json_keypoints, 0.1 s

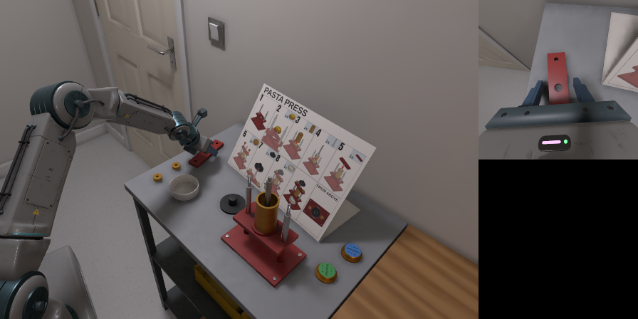R 672 383 884, 56 23 -80, 39 -92 0, 60. Camera 240 -465 1641, 43 63 -65, 84 -55 2
{"arm": {"points": [604.9, 355.1, 979.1, 656.6, 419.8, 883.4, 687.7, 346.0, 883.8]}}

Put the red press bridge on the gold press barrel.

{"arm": {"points": [605.9, 355.7, 973.7, 657.5, 420.6, 878.2, 688.7, 346.9, 878.4]}}
